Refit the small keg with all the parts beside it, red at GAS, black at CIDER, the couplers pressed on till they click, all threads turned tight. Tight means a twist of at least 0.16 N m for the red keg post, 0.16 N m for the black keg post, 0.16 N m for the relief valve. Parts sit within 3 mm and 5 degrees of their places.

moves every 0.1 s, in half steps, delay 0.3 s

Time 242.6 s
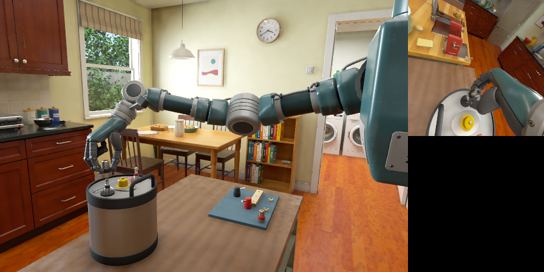C512 R437559419509599489419500442018t515530624i524562625m506562625r490542556l478542551e532521437

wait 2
R501500498501500503500
R500500500t500516495r500501500
R503500499501500503500
R502500497501500503500
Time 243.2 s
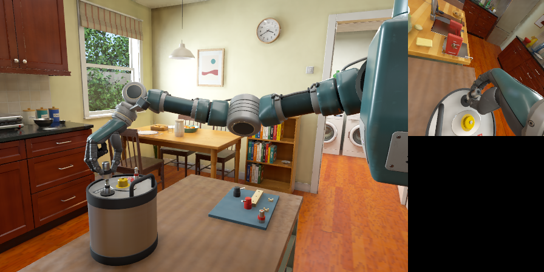C512 R437559419508599489419500442018t515530624i524562625m506562625r490542556l478542551e532521436

R502506497501500503500
R502508497
R502510497
R502510497
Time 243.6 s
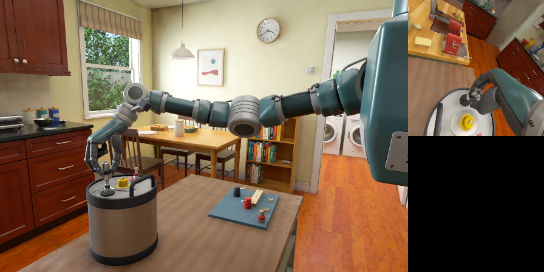C512 R436559419506599489419498442018t515530624i524562625m506562625r490543556l478542551e533522437

R502510497
R502508497
R502508497
R502510497
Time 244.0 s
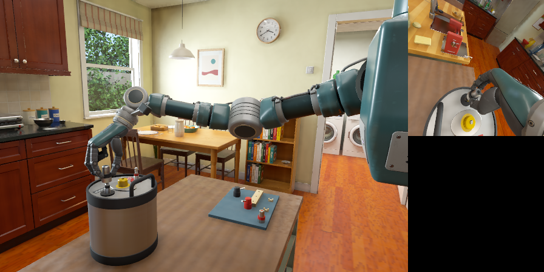C512 R436562419505599489419498442018t515530624i524562625m506562625r490543556l478542551e533523437

R502510497
R502508497
R502508497t502516496i498491497m500492496l500500499
R502510497
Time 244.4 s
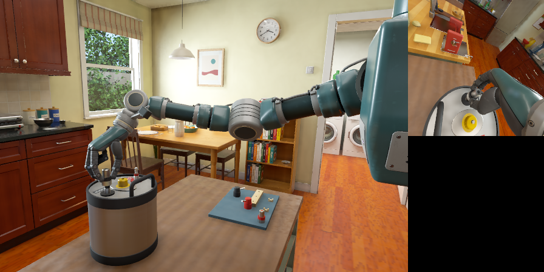C512 R436564419505599489419498442018t515530624i524562625m506562625r490543556l478542551e533524437

R502510497
R504508498
R504506498
R501506498
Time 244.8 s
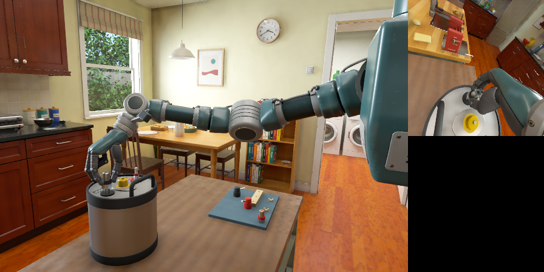C512 R436567419505599489419498442018t515529624i523562625m506562625r490543556l478542551e533525436

R499504497
R502502497
R502502497
R501504498
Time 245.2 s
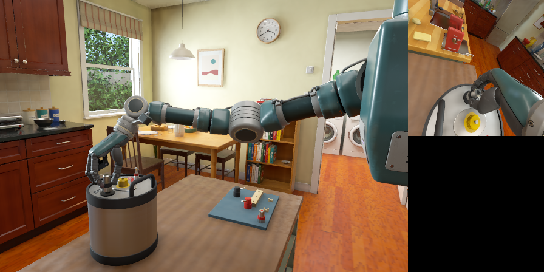C512 R436568419506599489419498442018t515529624i523562625m506561625r490543556l478542551e533526436

R502498497
R502498497
hold
hold
hold
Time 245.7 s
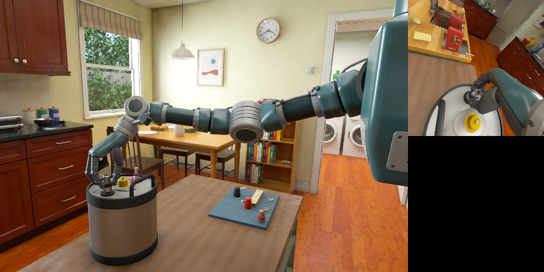C512 R436568419506599489419498442018t515529624i523562625m506561625r490543556l478542551e533526435

hold
R501500498500504500500
R501500498499526497500t500516495i499492498m500494498
R503498499499552494500
R504498500498572496500t500515496i499493498
R503500499498584499500t501514496
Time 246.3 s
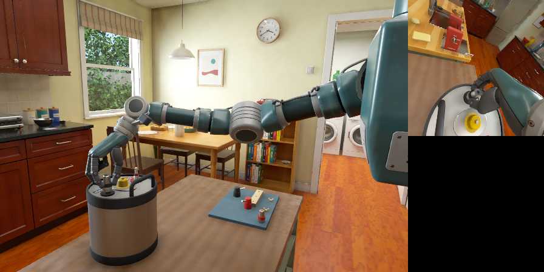C512 R436568419506599489417499445018t515529624i523562625m506561625r490543556l478542551e533526436

R504500498500590500500
R505498496500592500500
R503500495500594500500
R503500495500596500500
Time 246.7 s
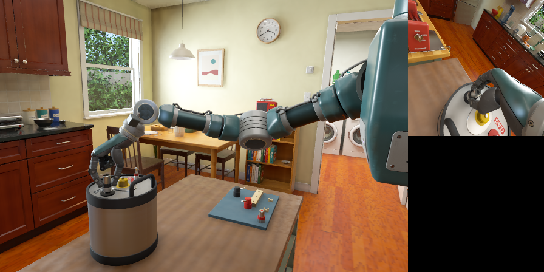C512 R437568420501599486400500497018t515529624i523562625m506562625r490543556l478542551e540533441

R503498495500596500500
R501500494499594497500
R501500494499594497500e447472427
R503500492501592498500e442446434
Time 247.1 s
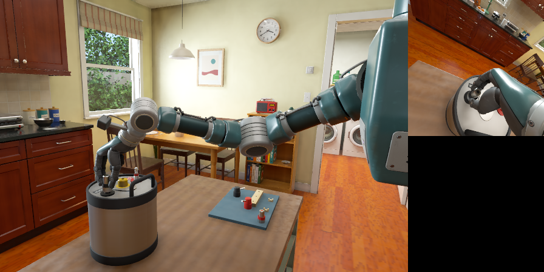C512 R437568419491599489422500562018t514529624i523562625m506562625r490543556l478542551e540537437

R503500492501582498500e445432440
R501500494500566500500t502511497i499494498m500494497e452434444
R501500494500540500500t501504499i500498499m500498499
Rt500499500i500501500m500501500e487474483
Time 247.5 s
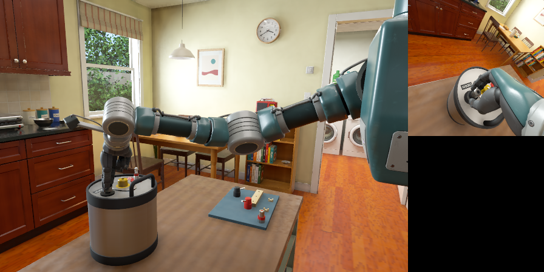C512 R437568419486599497479500598018t514530624i523562625m506563625r490543556l478542551e530532423

R502500497498500499500i500501500
Rt500497500i500501500m500501500
Rt501497500i500502500m500502500
Rt501496500i500503500m500503500
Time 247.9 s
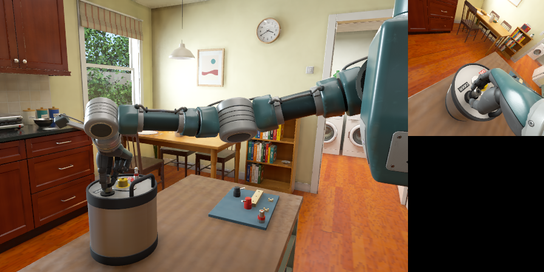C512 R437568419485599501504499600021t513529624i524564625m506565625r490543556l478542551e523523416

R502498497500498500500t500498500
R501498498500476500500e509496534
R503498499500452500500e521488572
R505498503500430500500
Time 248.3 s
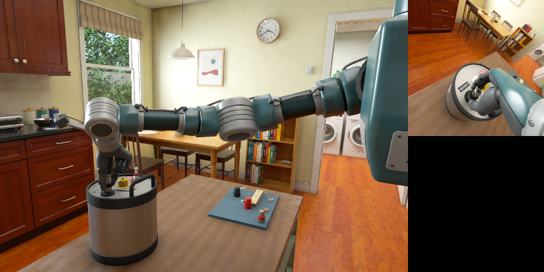C512 R436568419486599501503500600027t514525624i524566625m506567625r490543556l478542551e523522416

R503498502500414500500
R502498501500406500500i500501500r500499502l500499501e550502586
R501498498500406500500t501500500r500500504l501498505
R500498500499406502500r500499504l501499504
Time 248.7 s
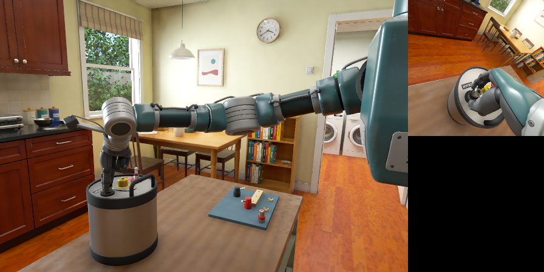C512 R437568419487599495463500593028t514525624i524567625m506568626r490543556l478542551e528521429

R498498499499406502500r500497504l501498504
R497498501499412502500m501500500r500498504l500499504
R497498501499418502500r500499505l500499504
R497498501499422502500l500501503
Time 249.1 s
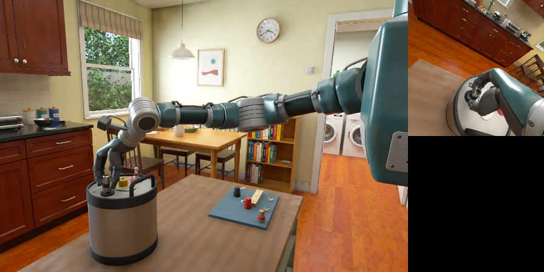C512 R437569419494599488411500546028t514525624i524568625m506568625r490542560l478540555e538522445

R498498499499422502500r500500502l501500502
R498498496502422501500r500500501
R498500496502428501500
R500500496500442500500t500503500i500496500m500496500
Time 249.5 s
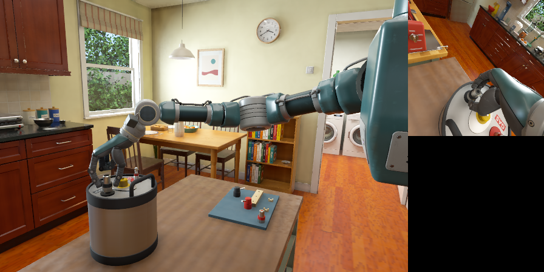C512 R437569420502599486401501486028t515525624i524568625m507568625r490540565l478539559e541522449

R503500495499468502500t500504500i500495500m500494500
Rt500504500i500495500
Rt501499500i500494500m500494500
Ri500495500m500499500
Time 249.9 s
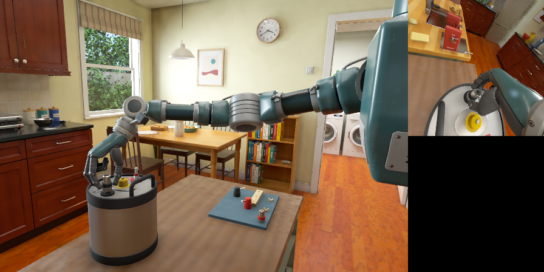C512 R436569420509599488418500443025t515526624i524566626m507566626r490540566l479539560e533520439

Rt501503499i500498499m499497498
Rt501510498i499497498m499495497r500500498l500501498
R506498499503506499500t501514497i499495498m499494497r500500497l501500497
R504498500501528498500t500510498m500495498e519500526
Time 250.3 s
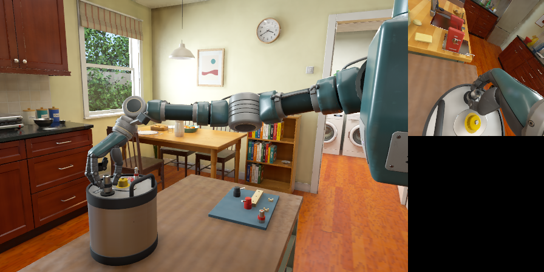C512 R436569419508599488419499441022t515525624i524562626m507563626r490540566l479539560e532519438

R506496499500552500500r500500497l501500497
R506496499500566500500t501508498r500500497
R506498499500572500500t501509498m500494498l500500498e529510530
R505498496500576500500t502510497i498493497m500492497r500500497l500500498
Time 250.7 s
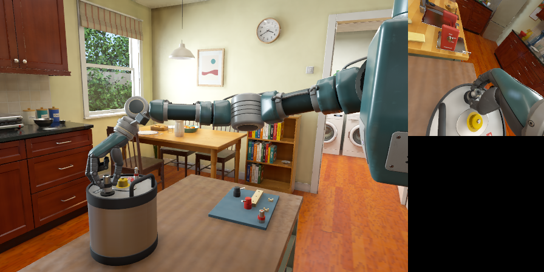C512 R436569420507599488411501454019t515529624i524562625m506562625r490540563l479539557e534520441

R505498496500578500500t502512497i498492497l500500498
R505498496500582500500r500501497l500501498
R506498494500588500500t502511497m499491497l500501498
R504498493500592500500
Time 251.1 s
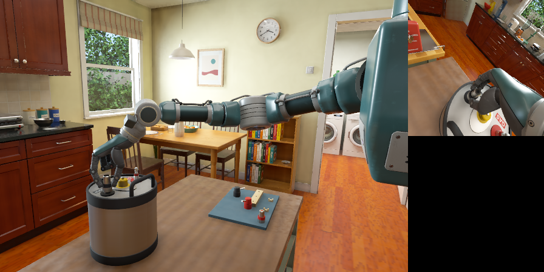C512 R437569420500599486400500506018t514529624i524562625m507563625r490540560l479539554e541521449

R504498493501594498500r499501498l500501499e454500441
R504498493501596498500e447494427
R504498493501596498500e443492413
R504500493501592498500t501512497m500493497r500502499l500501499e444486404
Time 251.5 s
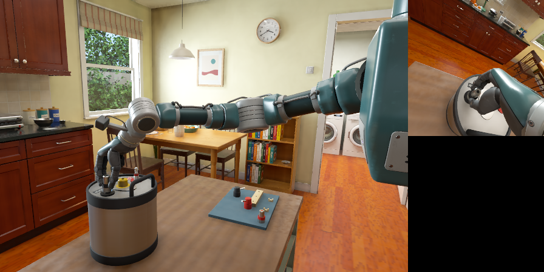C512 R437569420490599489425500566018t515529624i524563625m506562625r490541557l479540552e538522445

R503500492501578498500e448468409
R503500492501560498500t500508498i499495499m500495498r500501500e461462422
Rt500502500i500499500m500499500r500499500l500499501e476472455
R503498495500500500500t501499500i500501500m500501500
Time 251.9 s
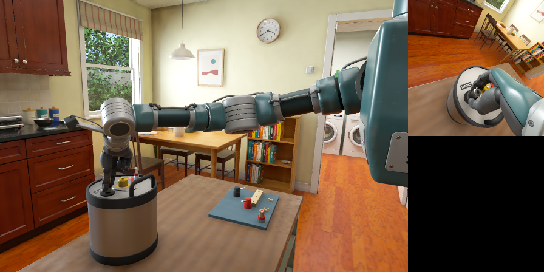C512 R437569420486599498484500599018t515529624i524562625m506562625r490542556l478541551e528521429

R504498498498470499500t501498500i500501500m500501500r500499500
R503498499500444500500t501498500i500502500m500501500
R501498498500424500500t500497500i500502500m500502500e538496583
R501498498500412500500i500502500m500502500
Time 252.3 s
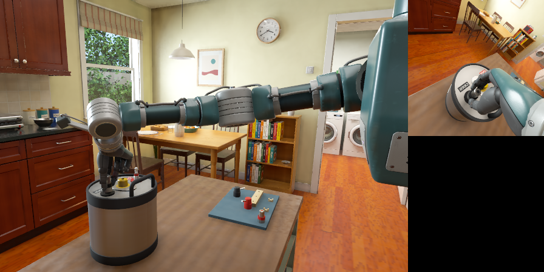C512 R437568419486599500498500600021t515528624i524564626m506564626r490542556l478541551e523515421

R500498500500406500500t500499500
R500498500500406500500
R500498500499406502500t500501500e540498553
R498498499499410502500i500501500m500501500r500500501l501500501
